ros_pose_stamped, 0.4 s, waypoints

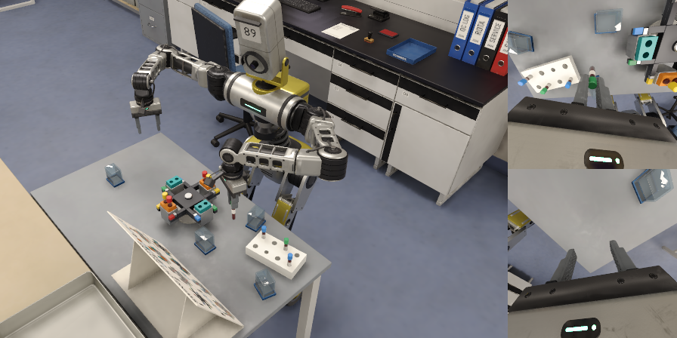R 300 -370 173, 0 0 -100, 85 -53 0, 62. L 397 162 180, 0 1 -100, -41 -91 -1, 15. Base. Camera 1168 877 1202, -59 -49 -64, -65 76 2
right_pose: {position: {x: 0.3002, y: -0.3696, z: 0.1729}, orientation: {x: 0.875, y: 0.484, z: 0.001, w: 0.000}}
right_gripper: {position: 0.0621}
left_pose: {position: {x: 0.3968, y: 0.1616, z: 0.1805}, orientation: {x: -0.978, y: 0.210, z: 0.002, w: 0.004}}
left_gripper: {position: 0.0146}
base: {forward: 0.0000, left: 0.0000, turn_left: 0.000}

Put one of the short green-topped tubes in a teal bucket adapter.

right_pose: {position: {x: 0.3001, y: -0.3697, z: 0.1730}, orientation: {x: 0.875, y: 0.484, z: 0.001, w: 0.000}}
left_pose: {position: {x: 0.4033, y: 0.0364, z: 0.1900}, orientation: {x: -0.979, y: 0.206, z: -0.001, w: 0.001}}
left_gripper: {position: 0.0108}
